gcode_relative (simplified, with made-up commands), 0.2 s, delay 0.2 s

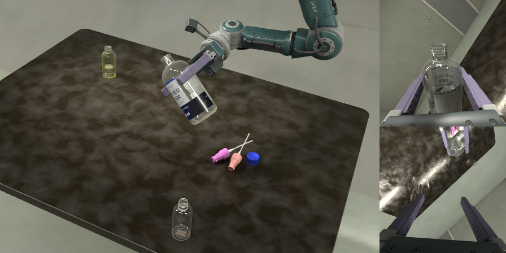R 383 106 388, 15 42 -90, -3 91 42, 80. L 283 250 194, 82 54 -18, 24 -61 -75, 67. Camera 570 1047 749, -30 -73 -62, -94 34 6

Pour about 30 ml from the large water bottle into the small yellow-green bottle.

T2 G91 G1 X-5.9 Y42.7 Z-3.7 A-0.2 B-0.6 C7.7 S64.4
